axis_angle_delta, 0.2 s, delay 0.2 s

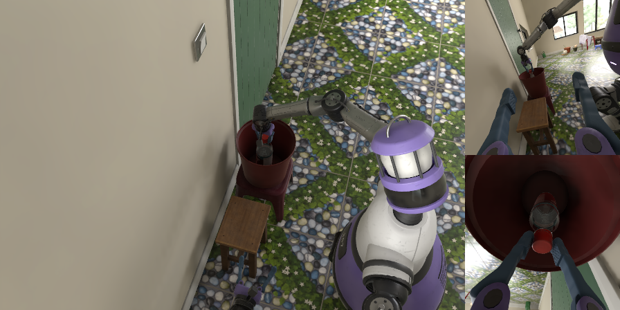R 572 -508 525, -3 -21 -98, 99 -16 0, 32. L 422 127 683, -3 -100 0, -100 3 0, 100. Camera 273 665 2177, 20 -52 -83, -95 -31 -4

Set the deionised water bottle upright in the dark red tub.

right position: 0.0 0.0 -1.6; rotation: -0.61 -0.38 -0.69 0.1; gripper: 2.3
left position: 0.0 0.0 0.0; rotation: -0.86 -0.46 -0.22 0.1
